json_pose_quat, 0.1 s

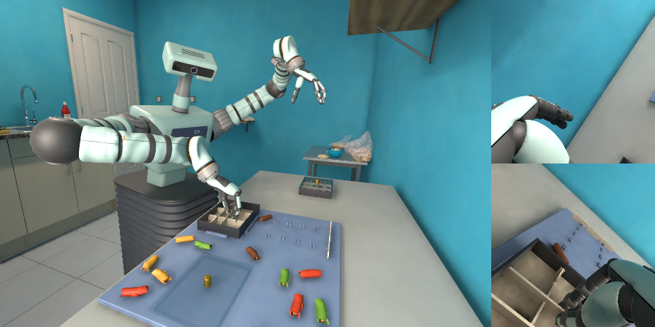R 488 -166 34, 1 9 -100, 99 15 3, 0, tips 12 33 105, 18 44 106, 3 45 105. L 561 159 346, 0 0 -100, -100 0 0, 81, tips 13 10 103, 18 -89 104, 3 -90 105. Camera 868 -657 329, -55 80 -24, 82 57 2
{"right": {"position": [0.488, -0.166, 0.034], "rotation": [0.023, -0.650, -0.758, -0.037], "gripper": 0.000, "thumb": [0.012, 0.033, 0.105], "index": [0.018, 0.044, 0.106], "middle": [0.003, 0.045, 0.105]}, "left": {"position": [0.561, 0.159, 0.346], "rotation": [0.001, -0.707, 0.707, 0.000], "gripper": 0.081, "thumb": [0.013, 0.010, 0.103], "index": [0.018, -0.089, 0.104], "middle": [0.003, -0.090, 0.105]}}

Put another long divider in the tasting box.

{"right": {"position": [0.487, -0.166, 0.032], "thumb": [0.013, 0.039, 0.103], "index": [0.017, 0.039, 0.104], "middle": [0.003, 0.044, 0.105]}}
